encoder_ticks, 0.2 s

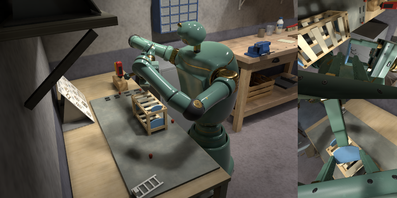R joints 129 42 -89 132 -109 62 24, 433 -11 264, 36 61 -70, 87 -50 1, 59. L joints 99 27 -55 94 -94 112 10, 454 24 288, -35 -62 -70, -36 -60 71, 27. Torso joints 210. Base. Camera 852 991 763, -33 -81 -48, -91 41 -7
3521,2521,1039,3555,810,2756,2316,59,3176,2351,1427,3118,978,3326,2158,27,210,0,0,2048

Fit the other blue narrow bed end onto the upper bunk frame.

3521,2521,1039,3555,809,2756,2316,49,3156,2344,1428,3143,970,3299,2190,27,210,0,0,2048
